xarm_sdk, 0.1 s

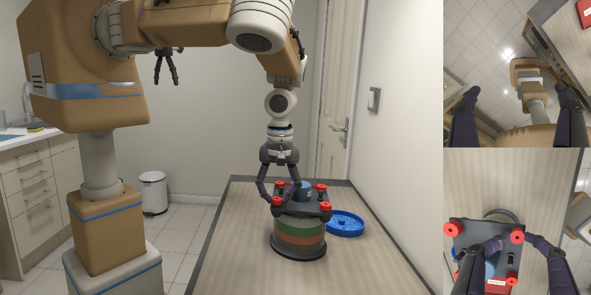R 262 -487 170, 0 0 -100, -61 79 0, 18, tips 0 -17 146, 0 17 146. L 326 117 444, 0 0 -100, 0 -100 0, 126, tips 0 75 146, 0 -74 147. Base. Camera -256 -869 467, 64 72 -25, 75 -67 -2
right.set_servo_cartesian([262.3, -487.4, 170.2, 180.0, 0.4, -142.3])
right.set_gripper_position(123)
right.move_thumb(0.0, -17.5, 145.8)
right.move_index(0.0, 17.4, 146.2)
left.set_servo_cartesian([326.3, 116.9, 443.7, -179.9, 0.2, 0.0])
left.set_gripper_position(850)
left.move_thumb(0.0, 74.6, 146.0)
left.move_index(0.0, -74.0, 146.6)
base.move(0.0, 0.0, 0.0)

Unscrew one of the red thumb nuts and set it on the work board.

right.set_servo_cartesian([262.8, -487.2, 171.5, 179.9, 0.4, -114.8])
right.set_gripper_position(25)
right.move_thumb(0.0, -5.0, 141.0)
right.move_index(0.0, -0.3, 139.3)
left.set_servo_cartesian([326.6, 117.1, 443.6, -180.0, 0.2, 0.0])
base.move(0.1, 0.0, 0.0)
